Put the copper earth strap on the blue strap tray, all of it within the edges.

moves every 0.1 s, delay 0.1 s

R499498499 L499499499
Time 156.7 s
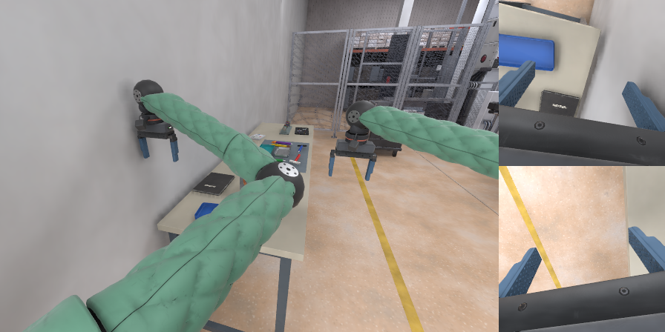C525 R589595421500600500404500527110e652553311 L423579427500600500404500527110e518568358

R496499501501499500500
R490501503503497500500
R481505507506494501500
R472509513509491502495 L498499499
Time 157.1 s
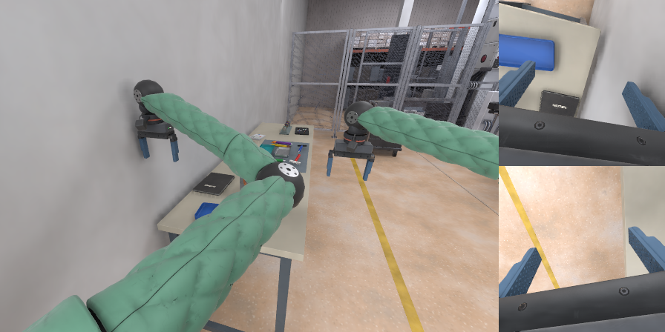C525 R586595422500600503403499524110e651554312 L423579427500600500404500527110e518568358

R465511517512489502500
R461511520513488502493e485513513
R459512520514488503500
R459512519514487503500
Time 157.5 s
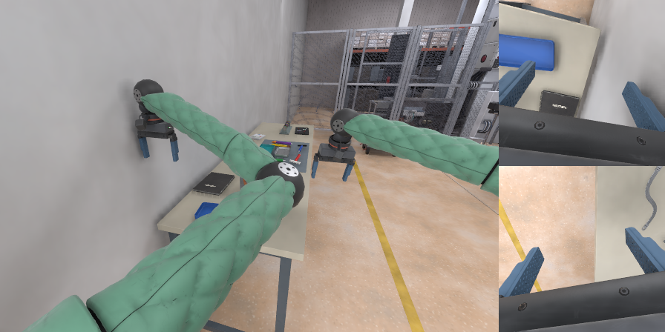C525 R572600430495598519401493508103e648557315 L423579427500600500404500527110e518567358

R459512519514487503500
R459512520514487503496
R458513520514487503500
R459511519515487503500e482519513
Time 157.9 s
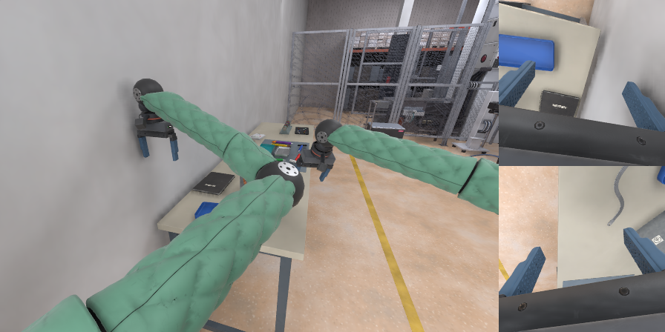C525 R556606438486592535401489488099e643564319 L423579427500600500404500527110e518567358

R458511519515487503500e481519514
R459510519515487503496e480522513
R458514518514487503500e478527514
R459510519514487503500
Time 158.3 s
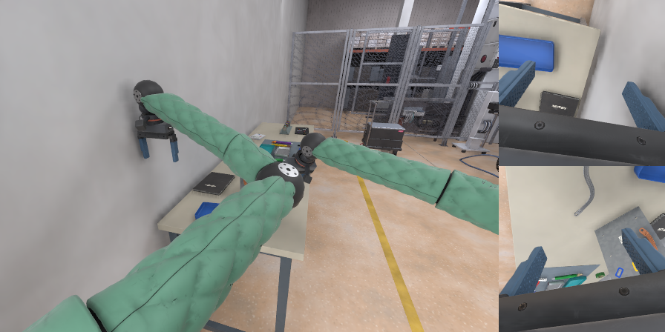C525 R537612447473582550407490465095e636573324 L423579427500600500404500527110e518568358

R458512518515487503500
R459511518515487503496
R460510517514487503500
R461510516513488503500e472524512
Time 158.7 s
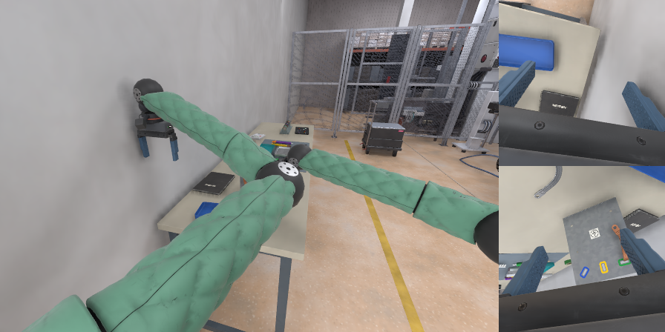C525 R520617455459570559416495447091e627582329 L423579427500600500404500527110e518568358

R469508512511491502500
R479505508508493501500
R490503503504496501500
R497499501
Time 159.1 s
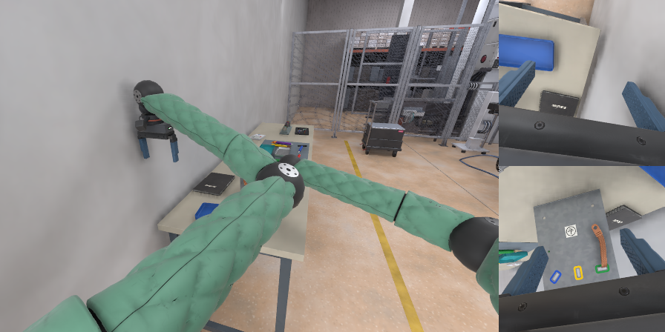C525 R510621459452563561421500438091e623587331 L423580427500600500404500527110e519568358

hold
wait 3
R500498498
R500497497
hold
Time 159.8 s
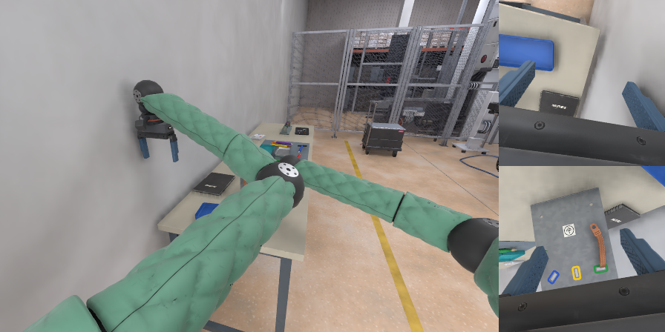C525 R510621459451562561422500438091e622588331 L423580427500600500404500527110e518568358

hold
hold
R495502502501500500488
R489506505501500500460
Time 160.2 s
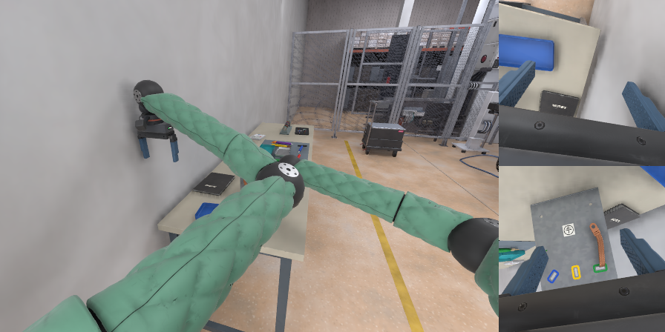C525 R510620459451562562422500438091e622587331 L423580427500600500404500527110e518568358

R479514510500500500460
R474518514500500500462
R475517514e464512513
R481511512e469507511
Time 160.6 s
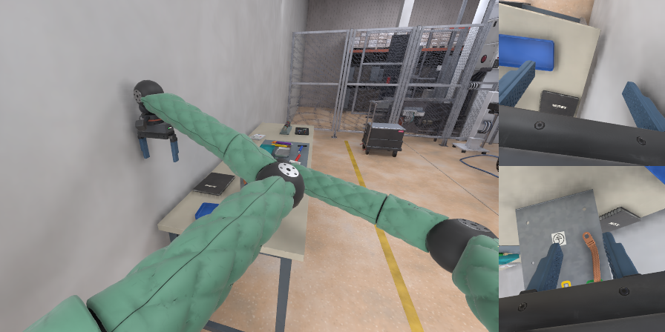C525 R501627464451562562422500438051e614591334 L423580427500600500404500527110e518568358

R487504510
R491501508
R496500504 L501498498
hold
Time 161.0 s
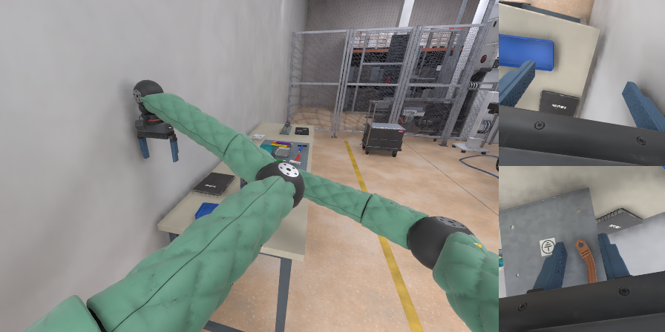C525 R496630468451562562422500438040e605591337 L423580427500600500404500527110e519568358

hold
R501497498500500500460
hold
hold
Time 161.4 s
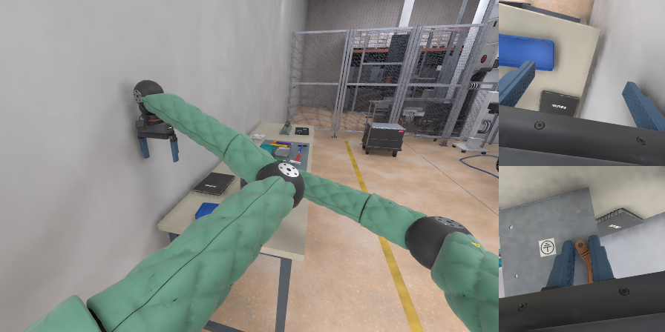C525 R496630469451562562422500438011e605591337 L423580427500600500404500527110e519568358

R500498498
hold
hold
hold
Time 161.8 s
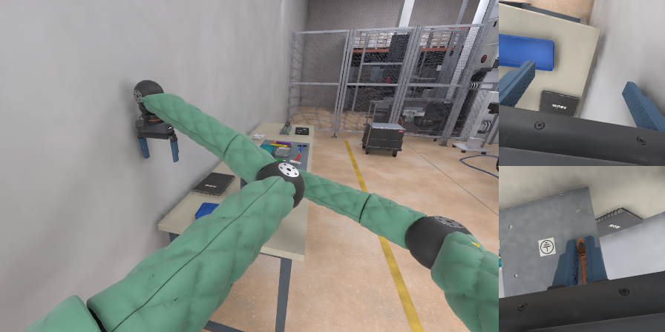C525 R496630469451562562422500438010e605591337 L423580427500600500404500527110e519568358

hold
hold
hold
hold
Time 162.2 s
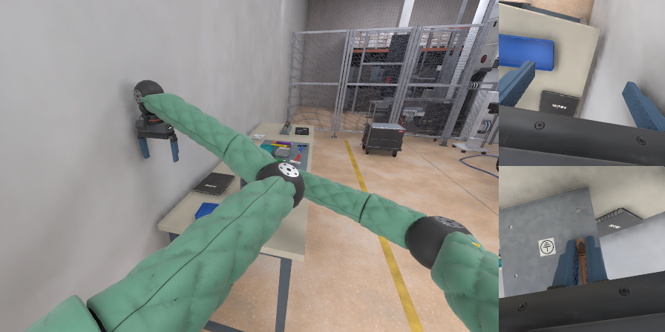C525 R496630469451562562422500438010e605591337 L423580427500600500404500527110e519568358

hold
hold
hold
hold
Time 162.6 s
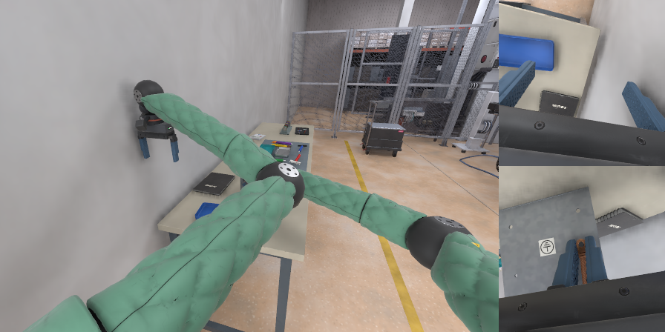C525 R496630469451562562422500438010e605591337 L423580427500600500404500527110e519568358

R501497498
R504494495
R509488490499499499500
R515479483498499498500
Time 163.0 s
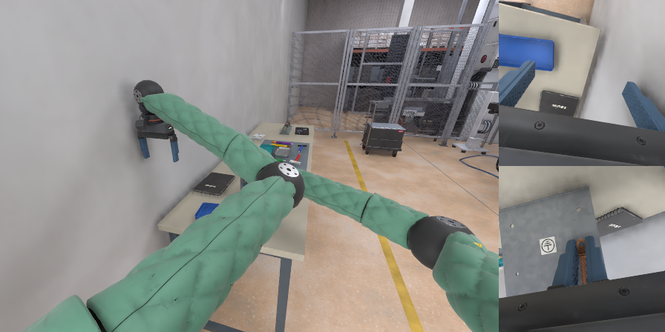C525 R497629468451562562422500438010e605591337 L423580427500600500404500527110e519568358

R520472477497499498500
R522466475496497497500e521481495
R521462475494495495500
R518459476493493494500
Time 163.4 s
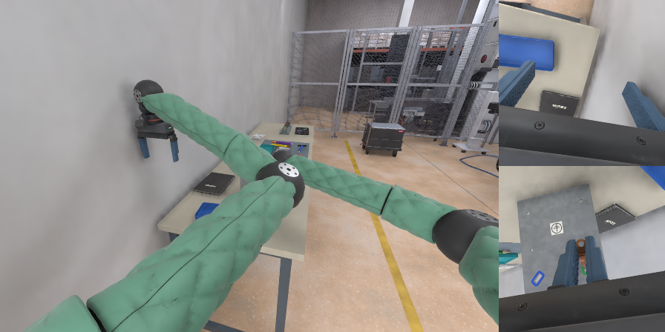C525 R505617459452566557424501435010e615584334 L423580427500600500404500527110e518568358

R517457476493493494500
R517460477493492494500
R517463477493491494500e506478498 L500498498
R516468478494490493500e505481500
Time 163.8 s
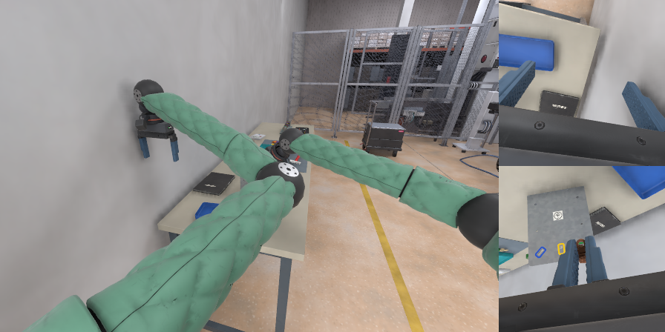C525 R513600449453576544432500427010e624570332 L423580427500600500404500527110e518568358

R516474479494490493500
R515477479494490493500
R514478480495490494500
R507482480497491496500
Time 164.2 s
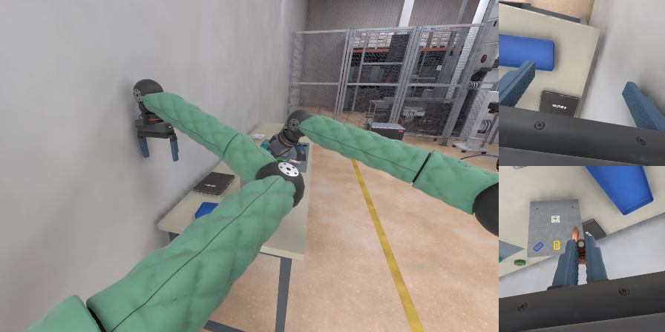C525 R518591442455583533442501419010e626565330 L423579427500600500404500527110e518568358

R499488481498491498500
R488494483499492499500
R479498486500492499500e486503508
R468503491500492499500e478504512
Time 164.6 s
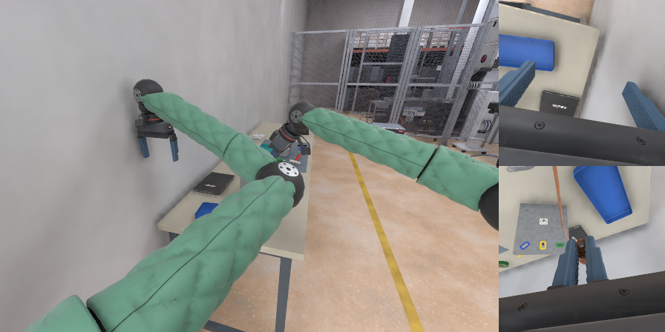C525 R516587435454585526452500412010e627562330 L423579427500600500404500527110e518568358

R460505496500492499500e468507516
R452508500500492499500e459509520
R449511502500493499500e456512519
R448508501500493500500e454507519 L500496500
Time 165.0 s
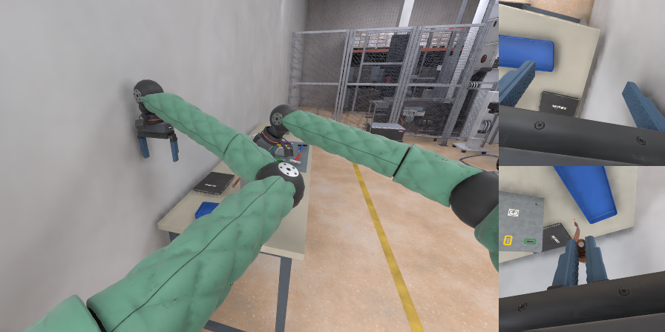C525 R500591434452586520463501407010e617563335 L423579427500600500404500527110e518568358

R449512498500492500500
R451511498500492500500
R453510499500493500500
R455509502500493500500e452509512
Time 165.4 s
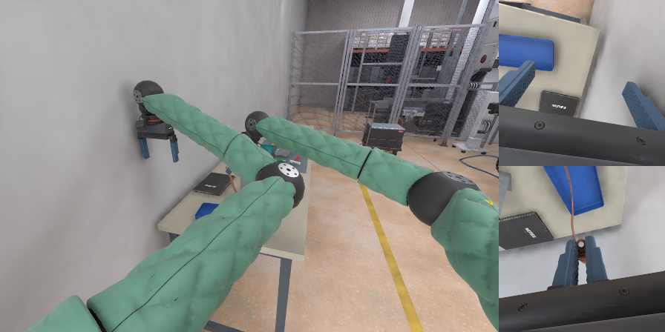C525 R479596434451586514473500404010e600566341 L423580427500600500404500527110e519568358

R457509504500492499500e450507510
R463507506501494499500e451505510
R471504506501496500500
R484500504
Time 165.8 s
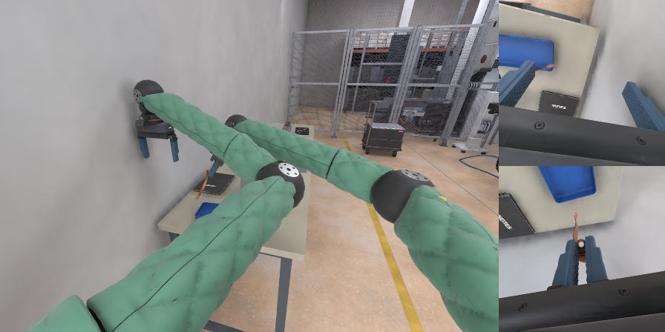C525 R462600437451587509482500402010e583567345 L423580427500600500404500527110e519568357

R495499500500499500500
hold
hold
hold
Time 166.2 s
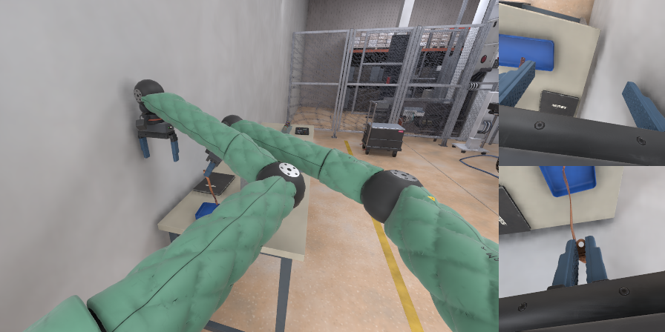C525 R460601437451587508484500401010e578567346 L423580427500600500404500527110e519568357

hold
hold
hold
hold
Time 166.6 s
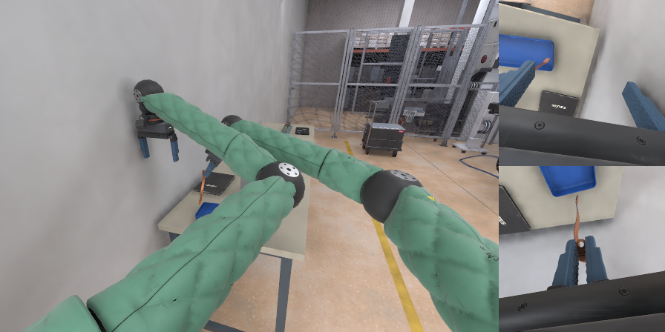C525 R460601437451587508484500401010e578567346 L423580427500600500404500527110e519568357

hold
hold
hold
hold
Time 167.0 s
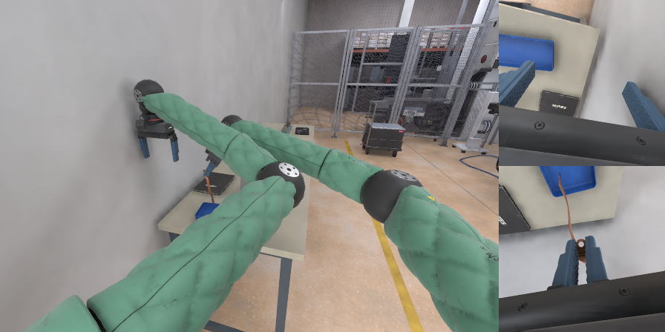C525 R460601437451587508484500401010e578567346 L423580427500600500404500527110e519568357

hold
hold
hold
hold
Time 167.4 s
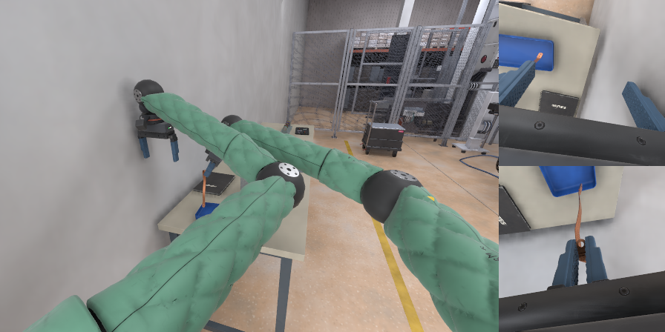C525 R460601437451587508484500401010e578567346 L423580427500600500404500527110e519568357

hold
hold
hold
hold
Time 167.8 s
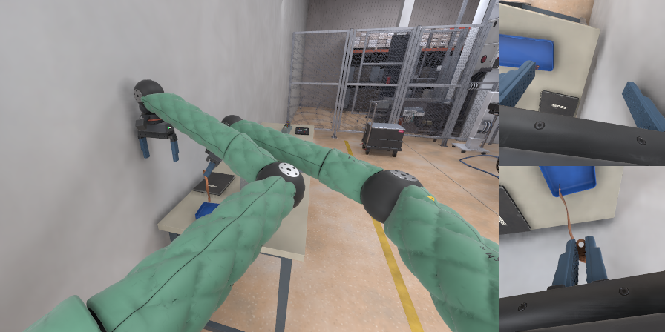C525 R460601437451587508484500401010e578567346 L423580427500600500404500527110e519568357

hold
hold
hold
hold
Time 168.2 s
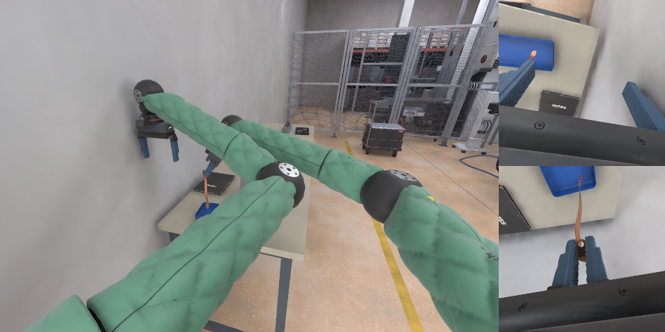C525 R460601437451587508484500401010e578567346 L423580427500600500404500527110e519568357

hold
hold
hold
hold
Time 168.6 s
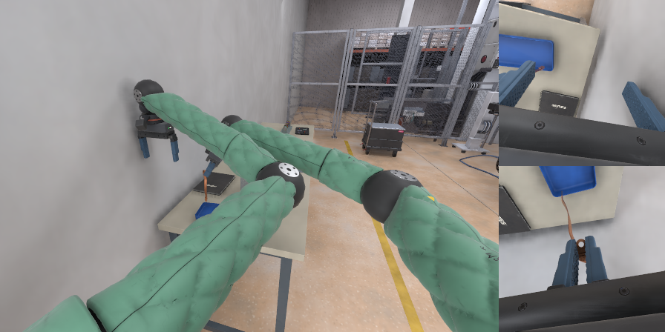C525 R460601437451587508484500401010e578567346 L423580427500600500404500527110e519568357

hold
hold
hold
hold
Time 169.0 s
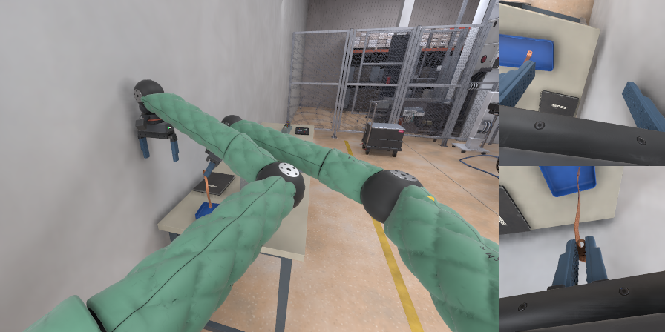C525 R460601437451587508484500401010e578567346 L423580427500600500404500527110e519568357

hold
hold
hold
hold
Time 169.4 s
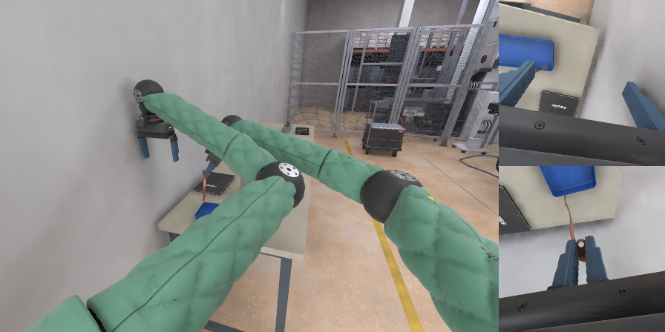C525 R460601437451587508484500401010e578567346 L423580427500600500404500527110e519568357

hold
hold
hold
hold
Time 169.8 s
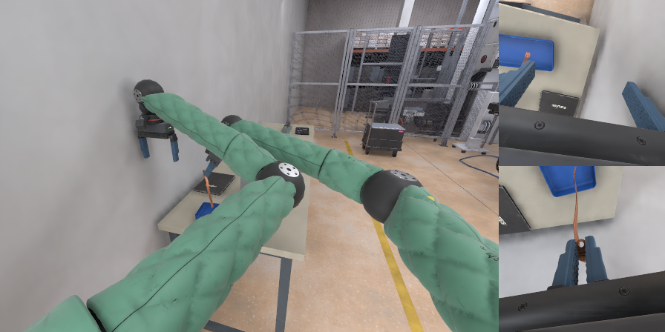C525 R460601437451587508484500401010e578567346 L423580427500600500404500527110e519568357

hold
hold
hold
hold
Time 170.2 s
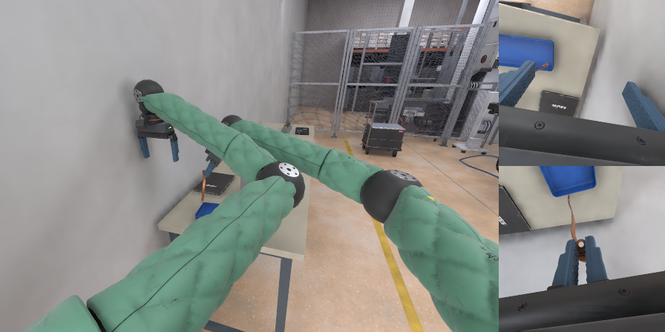C525 R460601437451587508484500401010e578567346 L423580427500600500404500527110e519568357

hold
hold
hold
hold
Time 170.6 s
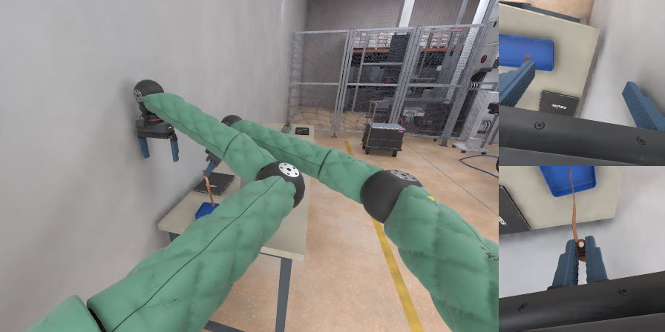C525 R460601437451587508484500401010e578567346 L423580427500600500404500527110e519568357

hold
hold
hold
hold
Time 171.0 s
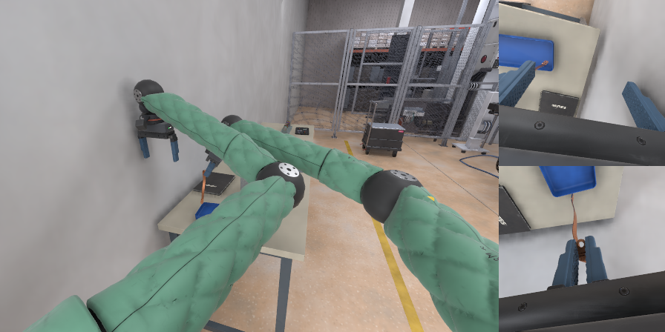C525 R460601437451587508484500401010e578567346 L423580427500600500404500527110e519568357

hold
hold
hold
hold
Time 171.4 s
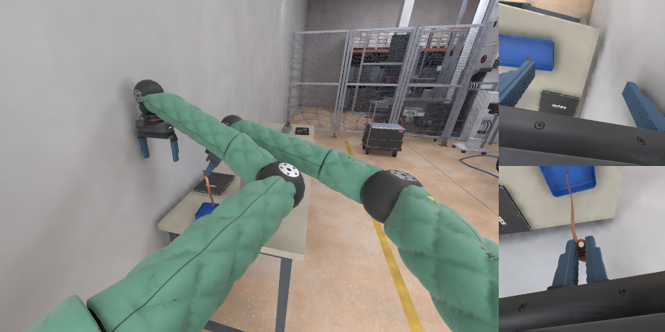C525 R460601437451587508484500401010e578567346 L423580427500600500404500527110e519568357

hold
hold
hold
hold
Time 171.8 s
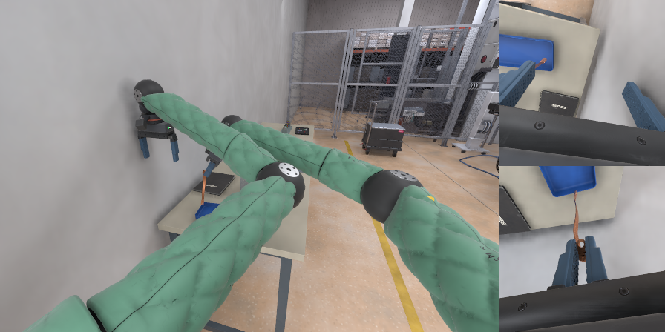C525 R460601437451587508484500401010e578567346 L423580427500600500404500527110e519568357

hold
hold
hold
hold
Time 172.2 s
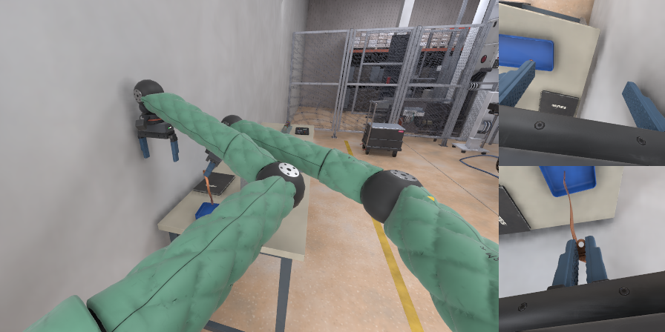C525 R460601437451587508484500401010e578567346 L423580427500600500404500527110e519568357

hold
hold
hold
hold
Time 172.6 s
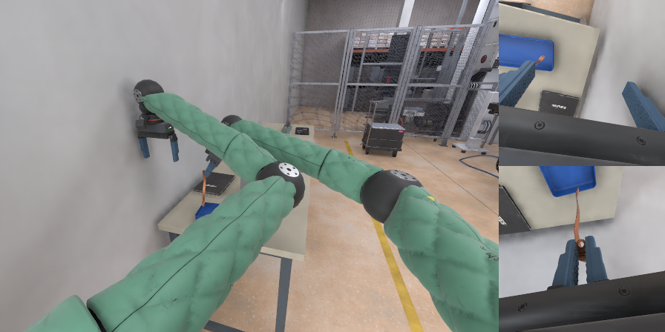C525 R460601437451587508484500401010e578567346 L423580427500600500404500527110e519568357

hold
hold
hold
hold
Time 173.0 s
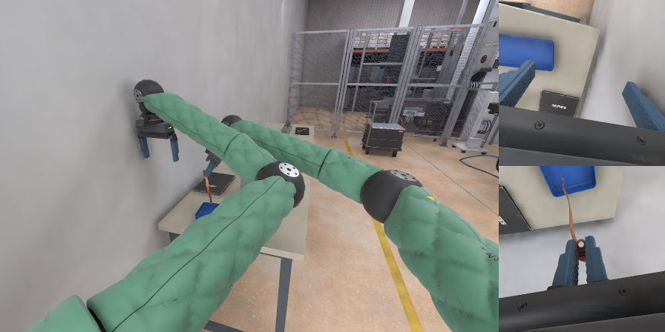C525 R460601437451587508484500401010e578567346 L423580427500600500404500527110e519568357

hold
hold
hold
hold
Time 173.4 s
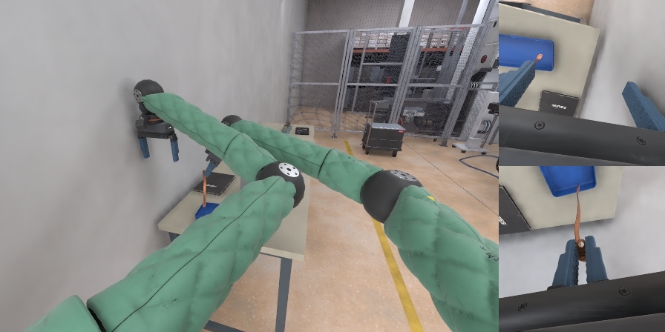C525 R460601437451587508484500401010e578567346 L423580427500600500404500527110e519568357

hold
hold
hold
hold
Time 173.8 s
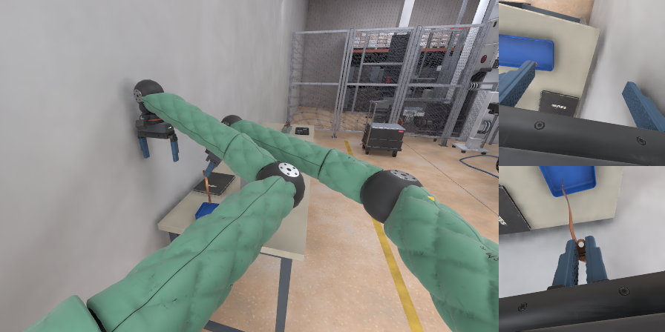C525 R460601437451587508484500401010e578567346 L423580427500600500404500527110e519568357

hold
hold
hold
hold
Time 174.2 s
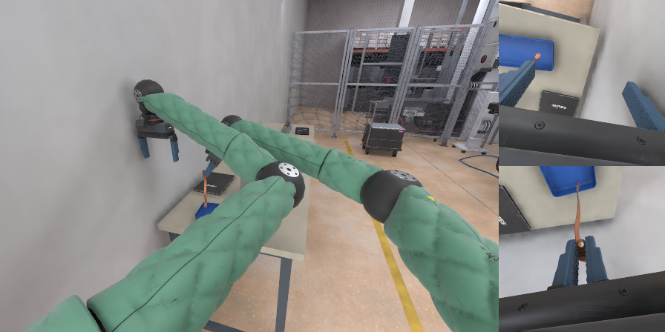C525 R460601437451587508484500401010e578567346 L423580427500600500404500527110e519568357

hold
hold
hold
hold
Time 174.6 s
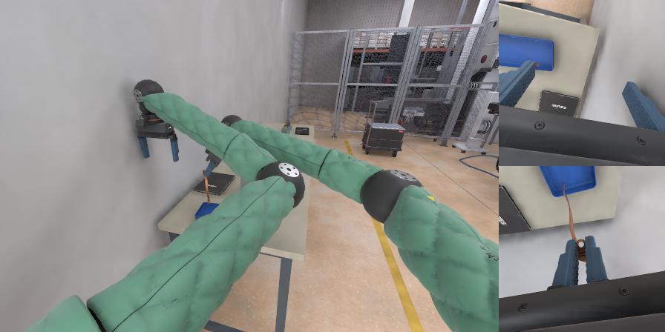C525 R460601437451587508484500401010e578567346 L423580427500600500404500527110e519568357

hold
hold
hold
hold
